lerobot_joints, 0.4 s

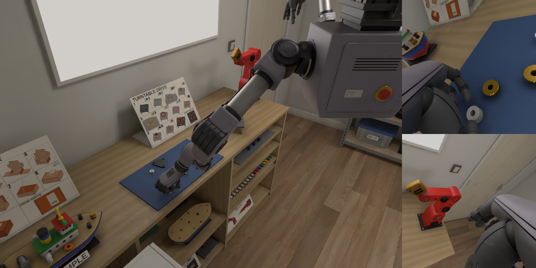R joints 78 -23 73 161 115 -173, 622 38 644, 0 0 -100, 100 0 0, 96, tips 15 -12 123, 26 105 124, 5 106 125, -16 106 122, -40 102 103. L joints -50 43 90 3 -62 136, 61 629 20, 0 0 -100, 34 -94 0, 16, tips 15 -25 108, 23 -68 110, 5 -44 74, -11 -40 66, -27 -37 59. Torso joints 762. Base. Camera -810 491 891, 84 -1 -54, -1 -100 0
{"right_j1.pos": 78.0, "right_j2.pos": -23.3, "right_j3.pos": 72.6, "right_j4.pos": 160.8, "right_j5.pos": 114.8, "right_j6.pos": -172.5, "right_grip.pos": 100, "right_thumb_x.pos": 15.0, "right_thumb_y.pos": -12.0, "right_thumb_z.pos": 123.1, "right_index_x.pos": 25.9, "right_index_y.pos": 105.4, "right_index_z.pos": 124.4, "right_middle_x.pos": 5.0, "right_middle_y.pos": 106.3, "right_middle_z.pos": 125.3, "right_ring_x.pos": -16.1, "right_ring_y.pos": 106.2, "right_ring_z.pos": 121.7, "right_little_x.pos": -39.7, "right_little_y.pos": 102.0, "right_little_z.pos": 103.2, "left_j1.pos": -49.7, "left_j2.pos": 43.2, "left_j3.pos": 90.4, "left_j4.pos": 3.4, "left_j5.pos": -61.9, "left_j6.pos": 136.2, "left_grip.pos": 17, "left_thumb_x.pos": 15.4, "left_thumb_y.pos": -24.6, "left_thumb_z.pos": 108.2, "left_index_x.pos": 22.8, "left_index_y.pos": -68.2, "left_index_z.pos": 110.0, "left_middle_x.pos": 5.0, "left_middle_y.pos": -43.6, "left_middle_z.pos": 74.1, "left_ring_x.pos": -11.3, "left_ring_y.pos": -40.0, "left_ring_z.pos": 65.9, "left_little_x.pos": -27.0, "left_little_y.pos": -37.2, "left_little_z.pos": 59.2, "t1.pos": 761.7, "forward.pos": 0.0, "left.pos": 0.0, "turn_left.pos": 0.0}

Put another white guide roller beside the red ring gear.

{"right_j1.pos": 78.0, "right_j2.pos": -23.3, "right_j3.pos": 72.6, "right_j4.pos": 160.8, "right_j5.pos": 114.8, "right_j6.pos": -172.5, "right_grip.pos": 100, "right_thumb_x.pos": 15.0, "right_thumb_y.pos": -12.0, "right_thumb_z.pos": 123.1, "right_index_x.pos": 25.9, "right_index_y.pos": 105.4, "right_index_z.pos": 124.4, "right_middle_x.pos": 5.0, "right_middle_y.pos": 106.3, "right_middle_z.pos": 125.3, "right_ring_x.pos": -16.1, "right_ring_y.pos": 106.2, "right_ring_z.pos": 121.8, "right_little_x.pos": -39.7, "right_little_y.pos": 102.0, "right_little_z.pos": 103.2, "left_j1.pos": -46.8, "left_j2.pos": 40.5, "left_j3.pos": 87.0, "left_j4.pos": 1.6, "left_j5.pos": -60.9, "left_j6.pos": 134.1, "left_grip.pos": 9, "left_thumb_x.pos": 15.4, "left_thumb_y.pos": -29.7, "left_thumb_z.pos": 108.2, "left_index_x.pos": 22.8, "left_index_y.pos": -62.6, "left_index_z.pos": 109.2, "left_middle_x.pos": 5.0, "left_middle_y.pos": -43.5, "left_middle_z.pos": 73.7, "left_ring_x.pos": -11.3, "left_ring_y.pos": -40.0, "left_ring_z.pos": 66.0, "left_little_x.pos": -27.3, "left_little_y.pos": -37.2, "left_little_z.pos": 58.8, "t1.pos": 761.7, "forward.pos": 0.0, "left.pos": 0.0, "turn_left.pos": 0.0}
